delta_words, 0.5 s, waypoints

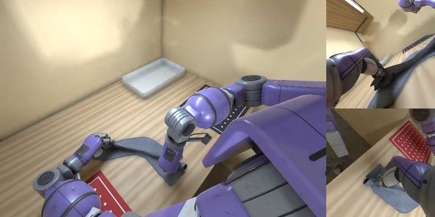R 57 543 234, 22 91 34, -49 41 -77, 0, tips 14 44 124, 22 52 126, 3 48 126, -13 47 121. L -211 544 318, 33 71 62, -34 70 -63, 0, tips 15 -43 126, 21 -56 127, 2 -49 126, -13 -47 121. Base. Camera 596, 1 72 69, 100 -2 0

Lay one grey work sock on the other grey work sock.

R left 12 down 27 near 36 tipaway 0t505535480i497477488m502488493r500500500 L left 12 down 26 near 36 tipaway 0t505458478i498527488m504510494r500500500
